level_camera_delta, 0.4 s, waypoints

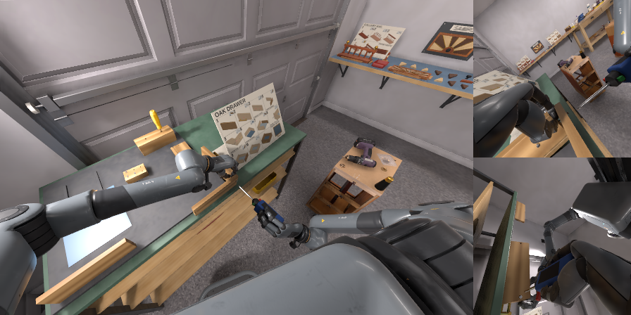R 107 591 238, -65 -8 76, -59 -58 -56, 36, tips 17 20 123, 26 71 125, 6 75 125, -14 68 121. L -27 558 392, 18 98 12, -79 22 -58, 6, tips 15 -39 121, 24 -51 121, 6 -71 127, -15 -69 123. Base. Camera 634, 0 75 66, 100 0 0

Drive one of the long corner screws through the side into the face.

R501499499500500500485t505544483i498472490m499482494r498500500 L501499500500500500535t501517503i503470503m500492497r499491498 B500500500
